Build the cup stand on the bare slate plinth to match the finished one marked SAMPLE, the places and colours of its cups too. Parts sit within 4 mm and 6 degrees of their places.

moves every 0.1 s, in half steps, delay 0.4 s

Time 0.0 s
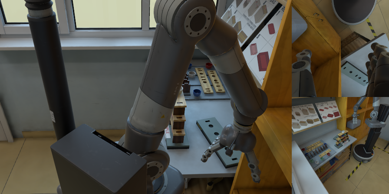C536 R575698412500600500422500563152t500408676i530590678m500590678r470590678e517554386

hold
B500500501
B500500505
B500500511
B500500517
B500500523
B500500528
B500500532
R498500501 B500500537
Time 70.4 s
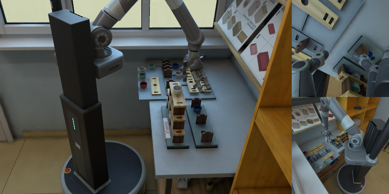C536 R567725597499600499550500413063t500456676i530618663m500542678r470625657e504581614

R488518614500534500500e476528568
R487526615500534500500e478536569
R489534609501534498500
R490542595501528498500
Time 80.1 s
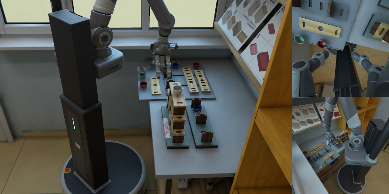C536 R516714609483599496517499401062t500456676i530625657m500541678r470622660e478562608

R468562533502518501500
R478544524503512500500
R489522514503506500500
hold
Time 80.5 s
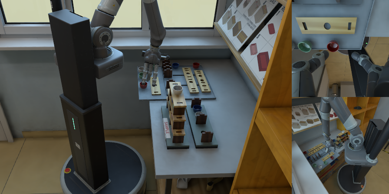C536 R505734621480598500494499400062t500456676i530625657m500541678r470622660e491573620

hold
hold
R503514500
R504526501503500500500t500504500m500496500r500503497
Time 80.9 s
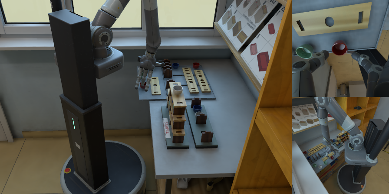C536 R500742626479598502486499401062t500456676i530625657m500541678r470622660e495577622

R504530501t500505500m500495500
R503528500
R500522500500502500500t500505500m500495500
R500514500t500505500m500495500
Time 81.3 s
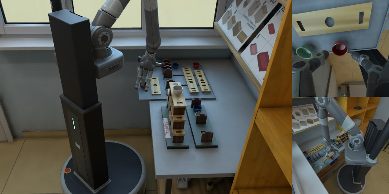C536 R501744626479598503486500401062t500456676i530625657m500541678r470622660e499579621

R500506500t500505500m500495500
Rt500505500m500495500
Rt500505500m500495500
Rt500501500m500499500
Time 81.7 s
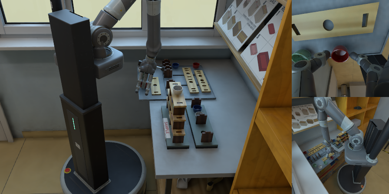C536 R501749626479598504485501401051t500461676i530625657m500536678r470621660e504584621

R500500500t500503499i500498502m500495499r500503497
Rt500506498i500493506m500489497r500499501
R503498500t500510497m500485495r500495504
R512482497500496500500i500493506r500492506
